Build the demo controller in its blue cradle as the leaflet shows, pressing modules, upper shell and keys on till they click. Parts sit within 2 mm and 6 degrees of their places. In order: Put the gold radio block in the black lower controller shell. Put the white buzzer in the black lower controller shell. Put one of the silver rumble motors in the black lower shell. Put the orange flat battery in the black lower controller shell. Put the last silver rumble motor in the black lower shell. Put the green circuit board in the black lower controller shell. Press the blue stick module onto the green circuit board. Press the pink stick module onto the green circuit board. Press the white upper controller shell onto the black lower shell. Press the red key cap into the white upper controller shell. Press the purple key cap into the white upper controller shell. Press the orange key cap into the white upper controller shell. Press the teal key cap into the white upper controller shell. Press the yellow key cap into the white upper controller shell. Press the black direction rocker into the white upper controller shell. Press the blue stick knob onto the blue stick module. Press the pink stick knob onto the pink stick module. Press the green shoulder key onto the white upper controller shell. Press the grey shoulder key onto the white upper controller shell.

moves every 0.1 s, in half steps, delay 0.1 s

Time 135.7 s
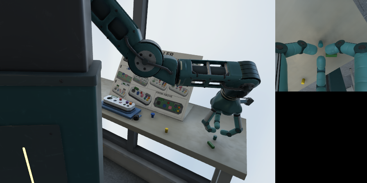C522 R578590368500600500470500405018t500483636i515509637m485509636e508525357

R499516502
R499530502
R502530501
R502520501
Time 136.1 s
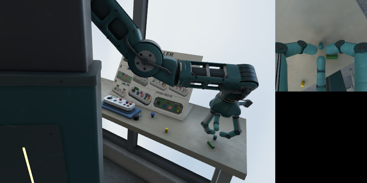C522 R578593369500600500470500405018t500483636i515509637m485509636e508525357

R500510500
hold
hold
Rt500503501i497498500m502499500
Rt500505501i495497500m504498500
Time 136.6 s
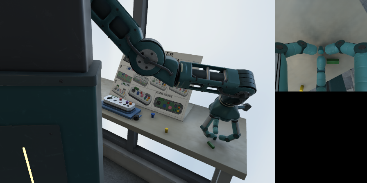C522 R578595369500600500470500404018t500483636i515509637m485509636e509524357

Rt500505500m504498500
Rt500505500i495497500m504497500
Rt500505500i495497500m504497500
Rt500505500i495497500m504497500
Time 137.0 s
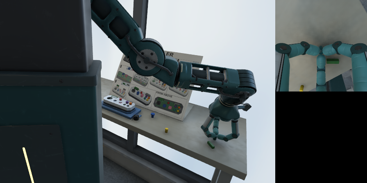C522 R578595369500600500470500404008t500488637i510506637m489506637e509524357

Rt500501498i498499498m502499498
Rt500503496i495497495m505497495
Rt500504495i494496493m506497494
Rt500504497i494497495
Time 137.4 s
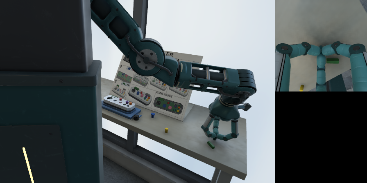C522 R578595369500600500470500404006t500489637i509505638m489506637e509524357

Rm506497496
hold
hold
R498484499
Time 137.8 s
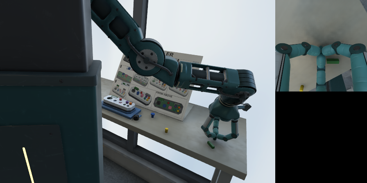C522 R578595369500600500470500404006t500489637i509505637m489506637e509524357

R493468504500496500500
R466458515500490500500
R437458529500486500500
R415466539500484500500
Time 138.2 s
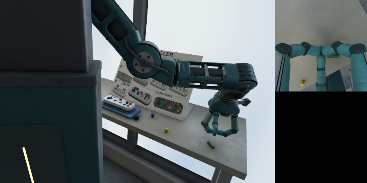C522 R576590370500600500473500404006t500489637i509505637m489506637e505527358

R405476545500484500500
R401486546499484502500
R401490546499484502500
R400492548499484502500
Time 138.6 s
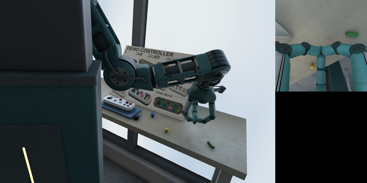C522 R557584378501600500484500401006t500489637i509505637m489506637e489538361

R400492548499486502500
R401490546501486502500
R401490546501486502500
R401490544499484502500
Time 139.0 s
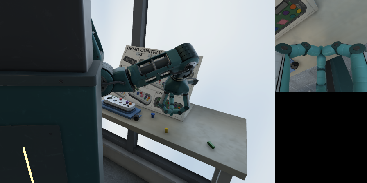C522 R537582388501600500495500400006t500489637i509505637m489506637e473545364

R401490546499484502500
R403490546501486502500
R403492546501486502500
R403494544502484501500
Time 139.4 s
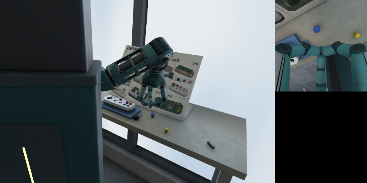C522 R516580397500600500506500400006t500489637i509505637m489506637e458548364

R403496544500484500500
R413502539499484502500
R430508533501486502500
R457516518502490501500
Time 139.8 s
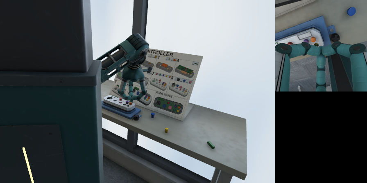C522 R497579406501600499517499401006t500489637i509505637m489506637e446548361

R481520509502494501500
R497516503
hold
hold
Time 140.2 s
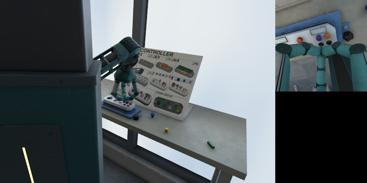C522 R491583409500600500522500402006t500489637i509505637m489506637e443548358

hold
R500506500
R501512498
R501514498
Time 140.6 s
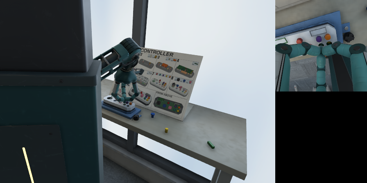C522 R491584409500600500522500402006t500489637i509505637m489506637e443548358

R500512500
R500508500
R500506500
hold
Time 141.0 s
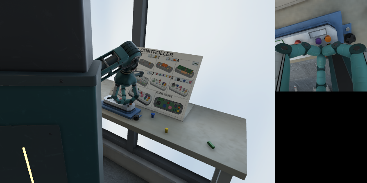C522 R491586408500600500522500402006t500489637i509505637m489506637e442548357

hold
hold
R500504500t500506496i491495493m509495493
R500506500t500508494i487493489m513493489
R500508500i487493489
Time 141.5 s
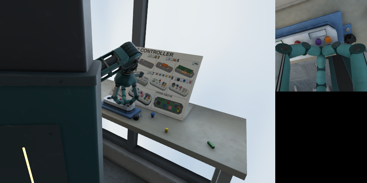C522 R491587408500600500522500402006t500489637i509505637m489506637e442548357

R500508500i487493489
R500508500
R498510499
R498512499
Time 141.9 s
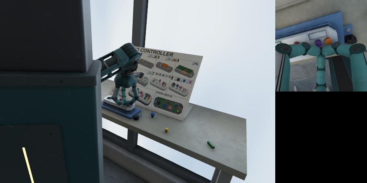C522 R491587409500600500522500402006t500489636i509505637m489506636e442548357

R498514499
hold
hold
R500504500t500506496i490495493m510494493
R500498500t500502499i496498498m504498498
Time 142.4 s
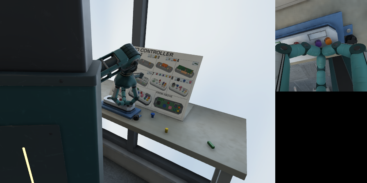C522 R491588408501600501522501402006t500489636i510506636m489506636e441548357

R499496502t500499500i501500500m499500500
R500492500t500498500
R501480498t500497500i502501500m498501500
R506468493500502500500t500495500i505503500m495503500
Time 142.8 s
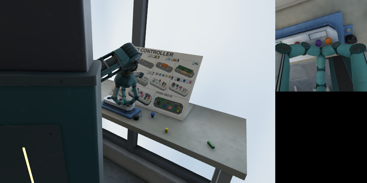C522 R491587409500600500522500402007t500488636i510506637m489506636e442548357

R532468476502508501500t500495500i505503500m496502500
R559476455504512499500
R578490440506514500500
R584500435504514501500
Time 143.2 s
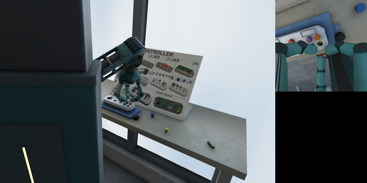C522 R499581402501600503516503401018t500482636i515509637m485509636e446548361

R586506434504512501500
R587506432504512499500
R585506431504514499500
R584508435504514501500
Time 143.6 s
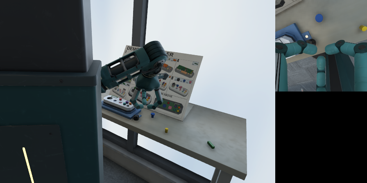C522 R515582390500600507508507401019t500482636i515509637m485509636e455548363

R578518440502512501500
R570528448502512499500
R546534466502510499500
R522532483
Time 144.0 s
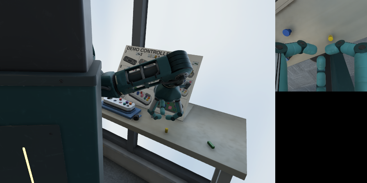C522 R531585378500600510499510400019t500482636i515509637m485509636e467546360

R504522495500502500500
hold
hold
hold
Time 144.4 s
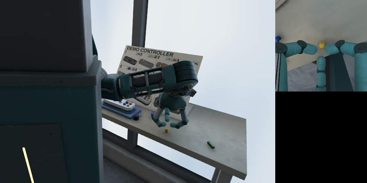C522 R534590376500599511496511401019t500482636i515509637m485509636e469546360

R502516501
R502530501
R500530500
R500520500
